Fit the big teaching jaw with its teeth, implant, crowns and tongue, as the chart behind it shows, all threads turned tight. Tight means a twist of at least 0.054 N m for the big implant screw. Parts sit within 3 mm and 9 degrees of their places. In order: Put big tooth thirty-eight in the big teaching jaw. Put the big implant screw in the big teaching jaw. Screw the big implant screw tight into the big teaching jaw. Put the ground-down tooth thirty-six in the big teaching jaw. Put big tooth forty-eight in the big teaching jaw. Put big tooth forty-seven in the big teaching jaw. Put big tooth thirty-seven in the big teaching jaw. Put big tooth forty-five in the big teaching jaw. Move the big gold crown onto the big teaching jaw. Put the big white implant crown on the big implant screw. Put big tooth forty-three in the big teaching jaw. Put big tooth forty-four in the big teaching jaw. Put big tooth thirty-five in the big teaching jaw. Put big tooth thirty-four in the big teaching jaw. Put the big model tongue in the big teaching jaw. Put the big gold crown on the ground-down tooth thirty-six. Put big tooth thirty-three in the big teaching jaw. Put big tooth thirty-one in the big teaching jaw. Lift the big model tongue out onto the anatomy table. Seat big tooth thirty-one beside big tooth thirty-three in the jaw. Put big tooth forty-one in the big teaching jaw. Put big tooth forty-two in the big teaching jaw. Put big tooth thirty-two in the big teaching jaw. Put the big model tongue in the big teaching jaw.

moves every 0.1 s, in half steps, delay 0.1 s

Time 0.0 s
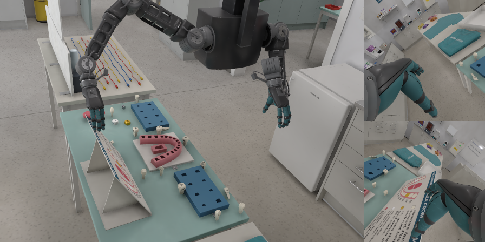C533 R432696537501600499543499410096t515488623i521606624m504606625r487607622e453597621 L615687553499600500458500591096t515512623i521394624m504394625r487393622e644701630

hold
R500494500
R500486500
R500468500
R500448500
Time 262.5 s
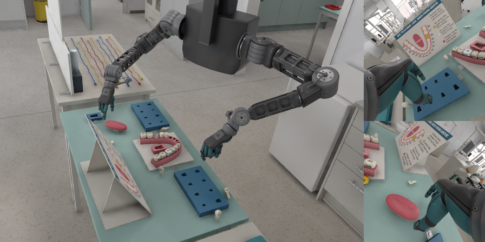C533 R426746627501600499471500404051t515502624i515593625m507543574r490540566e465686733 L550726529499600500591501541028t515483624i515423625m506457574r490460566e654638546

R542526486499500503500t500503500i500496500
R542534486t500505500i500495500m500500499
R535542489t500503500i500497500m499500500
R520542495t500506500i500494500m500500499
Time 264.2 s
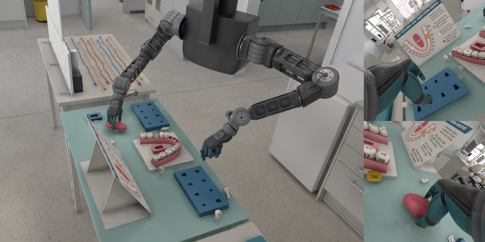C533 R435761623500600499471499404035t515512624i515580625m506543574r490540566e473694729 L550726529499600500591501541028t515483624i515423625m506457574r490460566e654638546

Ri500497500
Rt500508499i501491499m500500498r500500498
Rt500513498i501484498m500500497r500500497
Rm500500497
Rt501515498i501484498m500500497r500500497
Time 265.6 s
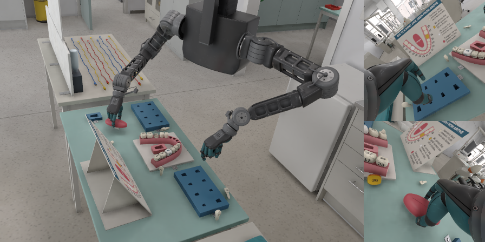C533 R436755623500600499471499404033t515513624i515578625m506544565r490541557e472692730 L550726529499600500591501541028t515483624i515423625m506457574r490460566e654638546

R528424479500488500500
R554442460500482500500
R579464444500474500500
R599484430500466500500
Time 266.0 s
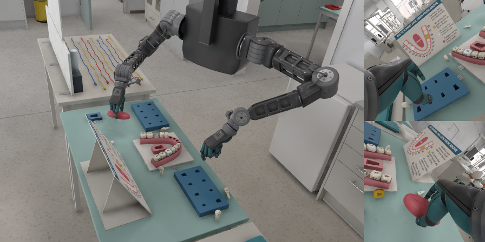C533 R444740617499600499481499402033t515513624i515578625m506545563r490542556e466691728 L550726529499600500591501541028t515483624i515423625m506457574r490460566e654638546

R607494424500460500500e483542435
R608498421499460498500e491548424
R607500424499462498500e497546419
R609500423500462500500e502544411
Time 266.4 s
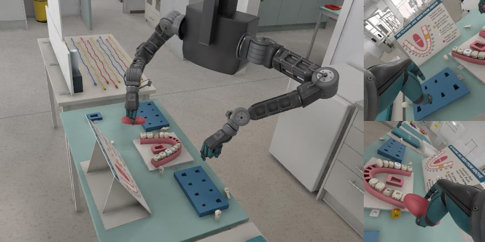C533 R464738603499600499505499400033t515513624i515578625m506545563r490542556e464698718 L550726529499600500591501541028t515483624i515423625m506457574r490460566e654639546

R611500422500462500500e510542403
R603504428499464498500e514536408
R586512439499468498500
R558528460499478498500
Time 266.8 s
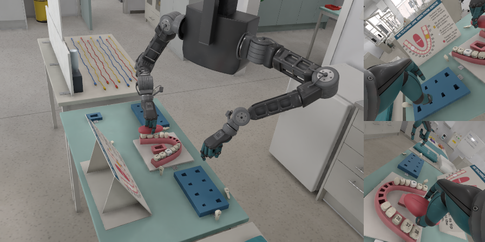C533 R489739586500600499535499406033t515513624i515578625m506545563r490542556e467708694 L550726529499600500591501541028t515483624i515423625m506457574r490460566e654638546

R535538476499488498500
R516542492500494500500
R505538497
R500530500
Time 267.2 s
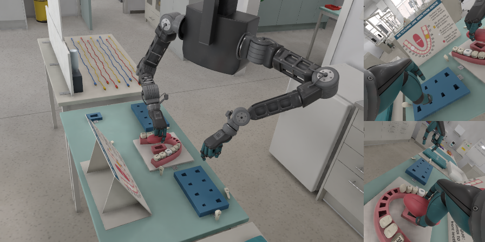C533 R496747581500600499543499410033t515513624i515578625m506545563r490542556e469709691 L550726529499600500591501541028t515483624i515423625m506457574r490460566e654638546

R500520500
R498510501
hold
hold
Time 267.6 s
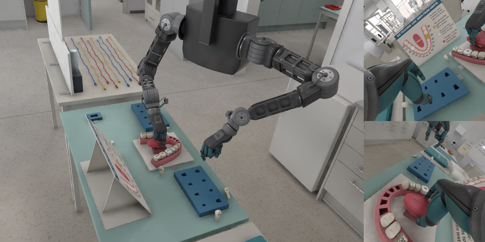C533 R496751581500600499543499410033t515513624i515578625m506545563r490542556e469709691 L550726529499600500591501541028t515483624i515423625m506457574r490460566e654638546

hold
hold
R500504500
R500508500
R502510499
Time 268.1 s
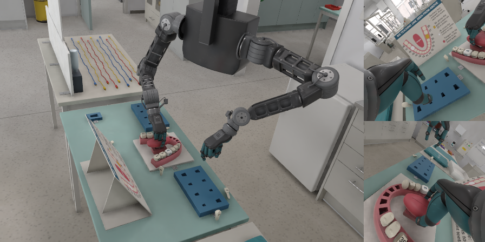C533 R495752581500600499543499410033t515513624i515578625m506545563r490542556e469709691 L550726529499600500591501541028t515483624i515423625m506457574r490460566e654638546

R500510500
R500510500
R500508500
R500508500t500516498r499501500
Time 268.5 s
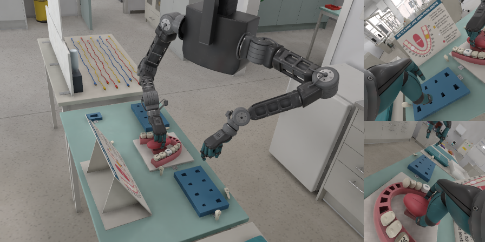C533 R496754581500600499543499410033t515513624i515578625m506545563r490542556e470710691 L550726529499600500591501541028t515483624i515423625m506457574r490460566e654638546

R500508500
R500510500499502498500
R500510500
R500510500500500500500
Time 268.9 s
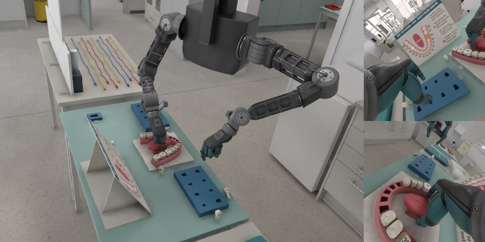C533 R496756581501600499542499409033t515513624i515578625m506545563r489543556e470710692 L550726529499600500591501541028t515483624i515423625m506457574r490460566e654638546

R500508500
R500508500
R500508500
R500500500
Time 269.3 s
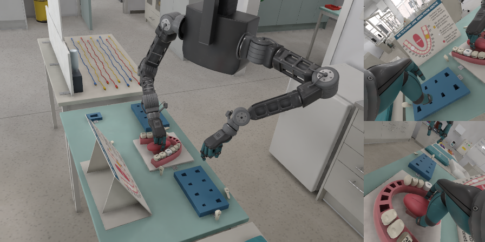C533 R496757581500600499542499409033t515513624i515578625m506545563r489543556e470710692 L550726529499600500591501541028t515483624i515423625m506457574r490460566e654638546

hold
R500500500
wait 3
Rt501514499i502487498
Rt500506500i500494500
Rt500499500i500501500
Rt500498500i500503500
Rt500496500i500504500
Rt500495500i500506500m500499504r500499503
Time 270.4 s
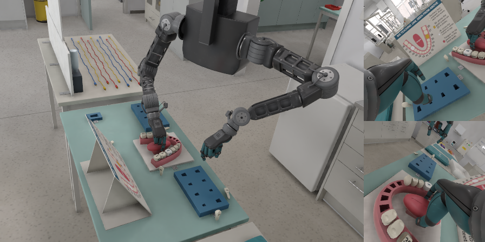C533 R496757581500600499542499409036t515511624i515581626m506545563r489543556e470710692 L550726529499600500591501541028t515483624i515423625m506457574r490460566e654638546

Rt500497500i500504500m500499507r501498506
Rt500499500m500499507r501497507
Rm500500506r500499505
R500494500t500501500m500500504r500500504
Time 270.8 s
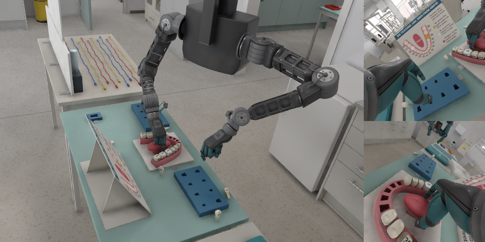C533 R496757581500600499542499409042t515508624i515585626m506543569r490541562e470710692 L550726529499600500591501541028t515483624i515423625m506457574r490460566e654638546

R500482500m500500503
R498464501500502500500r500500502
R497448504500504500500t500502500i500498500
R490442512503514496500t500504500i500496500
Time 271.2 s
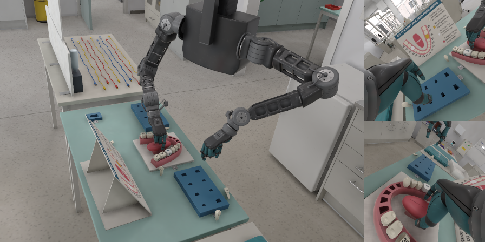C533 R496753581500600499542499409041t515508624i515585626m506543574r490541566e470709692 L550726529499600500591501541028t515483624i515423625m506457574r490460566e654638546

R480444523503528492500t500504500i500496500
R470464538504544485500t500504500i500497500
R461488551504556482500t500499500i500499500
R455506558504566480500t500502500i500496500
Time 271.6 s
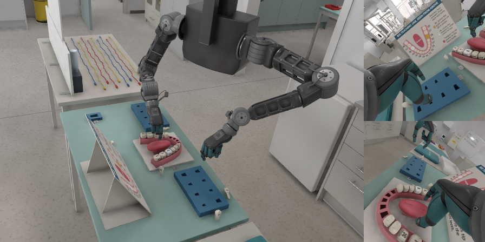C533 R492743586506600500523498403035t515512624i515581626m506543574r490541566e471709698 L550726529499600500591501541028t515483624i515423625m506457574r490460566e654638546

R453512562500570478500t501500500i500499500e574490588
R454514564495572478500t500501500
R455516565495572480500
R453516566490574480500i500501500
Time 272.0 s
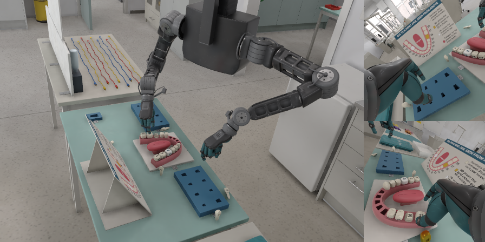C533 R482744599521597493474499404033t515513624i515579626m506543574r490541566e484706716 L550726529499600500591501541028t515483624i515423625m506457574r490460566e654638546

R450518570487578482500
R456516567487572484500
R464514556487560488500e595468528
R472510539490542494500e553474520
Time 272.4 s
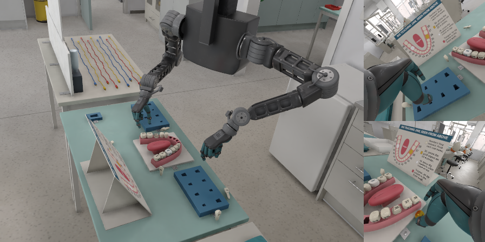C533 R473747612526593472428500431034t515513624i515580626m506543574r490541566e509700728 L550726529499600500591501541028t515483624i515423625m506457574r490460566e654638546

R481508525494528496500e530482512
R490504512496516497500e518492504
hold
R500500500
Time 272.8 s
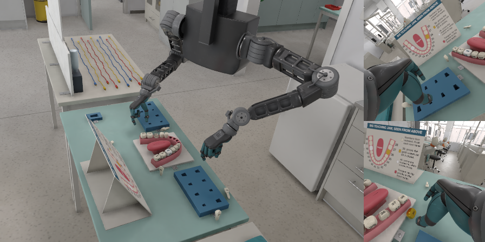C533 R468749618522590462414500450034t515513624i515580626m506543574r490541566e517696731 L550726529499600500591501541028t515483624i515423625m506457574r490460566e654638546

hold
hold
R504506496e492502502
R506516490e480504501
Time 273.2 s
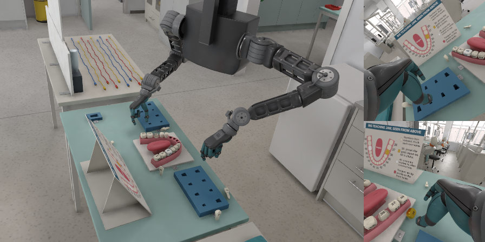C533 R468749618522590462413500450034t515513624i515580626m506543574r490541566e517696731 L550726529499600500591501541028t515483624i515423625m506457574r490460566e654638546

R510532479e486512489
R516548470498498501500t500502500i500498500e493520477
R520552468t500504500i500496500e498522474
R517548476t500501500i500499500e494518479
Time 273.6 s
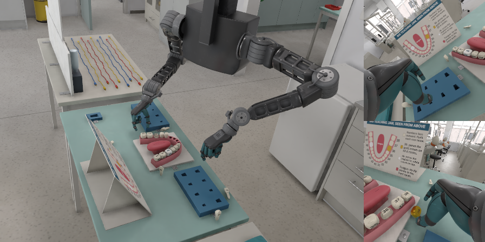C533 R471758612522590461414499449031t515515624i515578626m506543574r490541566e514700728 L550726529499600500591501541028t515483624i515423625m506457574r490460566e654639546

R510536484t500501500e488512486
R506526490i500501500e485508492
R504514494e489504496
hold
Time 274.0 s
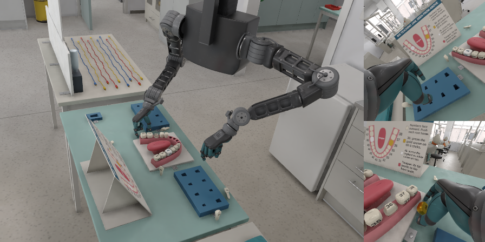C533 R473764610522589461414499449030t515515624i515578626m506543574r490541566e512701726 L550726529499600500591501541028t515483624i515423625m506457574r490460566e654639546

hold
Rt500502500i500497500
Rt500505500i500494500
hold
Rt500505500i500494500
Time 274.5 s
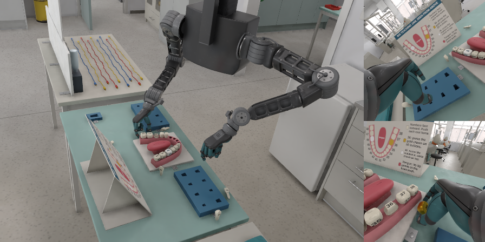C533 R473764610522589461414499449024t515519624i515574626m506543574r490541566e512701726 L550726529499600500591501541028t515483624i515423625m506457574r490460566e654638546

Rt500504500i500494500
Rt500504500i500494500
Rt500504500i500494500
Rt500505500i500494500
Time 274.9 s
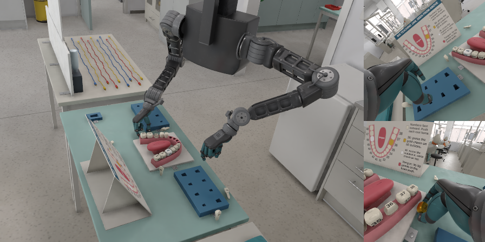C533 R473764610522589461414499449017t515523625i515568626m506543574r490541566e512701726 L550726529499600500591501541028t515483624i515423625m506457574r490460566e654638546

Rt500503499i500496499
Rt500507498i501492497m500500498r500500498
Rt501511497i502488496m500500497r500500497
Rt501512497m500500497
Rm500500497r500500497
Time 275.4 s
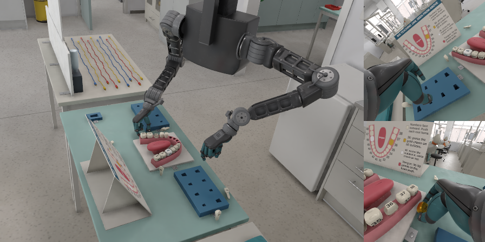C533 R473764610522589461414499449016t515523624i515566625m506543572r490541564e512701726 L550726529499600500591501541028t515483624i515423625m506457574r490460566e654639546

Rm500500497r500500497
Rm500500497
Rm500500497r500500497
R500492500
